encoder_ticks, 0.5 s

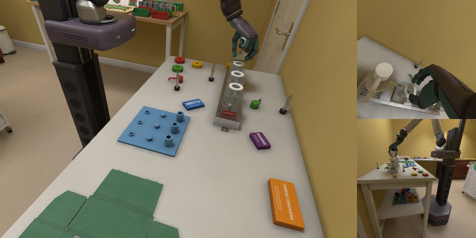R joints -23 37 -17 99 -23 12 46, 623 71 1027, 0 -1 -100, 98 -22 0, 31, tips 15 23 124, 24 68 126, 6 70 126, -10 41 61, -22 40 55. Torso joints 781. Base. Camera 582 -708 1289, -18 76 -63, 96 28 7
1783,2470,1852,3170,1789,2189,2570,31,15,23,124,24,68,126,6,70,126,-10,41,61,-22,40,55,781,0,0,2048

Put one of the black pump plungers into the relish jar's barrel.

1788,2457,1858,3170,1790,2201,2563,37,15,21,124,24,73,126,6,73,126,-10,40,66,-21,39,60,781,0,0,2048
